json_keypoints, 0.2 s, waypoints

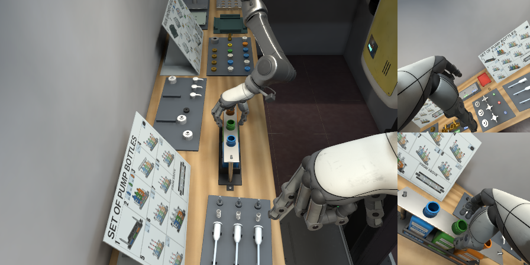R 506 -51 999, 4 1 -100, 100 -1 4, 54, tips 13 15 134, 26 85 135, 7 85 135, -11 44 71. L 415 538 1389, 0 0 -100, -100 0 0, 74, tips 9 10 133, 16 -112 134, 6 -47 80, -11 -44 72. Base. Camera 550 769 1760, 6 -71 -70, -100 -4 -4
{"right": {"points": [502.1, -52.0, 1118.7, 469.5, -50.4, 997.5, 543.2, -51.2, 1000.1], "thumb": [12.8, 15.4, 134.4], "index": [25.8, 85.2, 135.4], "middle": [6.8, 85.4, 135.4], "ring": [-11.0, 43.7, 71.2]}, "left": {"points": [414.8, 537.9, 1508.5, 367.7, 537.7, 1388.6, 461.4, 537.7, 1388.4], "thumb": [8.7, 10.1, 133.0], "index": [16.3, -112.2, 134.2], "middle": [6.3, -47.3, 80.1], "ring": [-11.2, -43.6, 71.8]}, "base": [0.0, 0.0, 0.000]}

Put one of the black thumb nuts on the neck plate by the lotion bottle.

{"right": {"points": [517.3, -69.1, 1154.0, 489.8, -68.3, 1033.2, 551.7, -69.0, 1034.9], "thumb": [13.8, 19.4, 134.4], "index": [25.8, 80.2, 135.4], "middle": [6.8, 80.4, 135.4], "ring": [-11.0, 43.9, 71.2]}, "left": {"points": [414.4, 537.8, 1508.6, 367.5, 537.8, 1388.6, 461.1, 537.7, 1388.5], "thumb": [8.8, 9.9, 133.1], "index": [16.8, -112.5, 134.8], "middle": [6.3, -47.0, 80.6], "ring": [-11.2, -43.6, 72.0]}, "base": [0.0, 0.2, 0.000]}
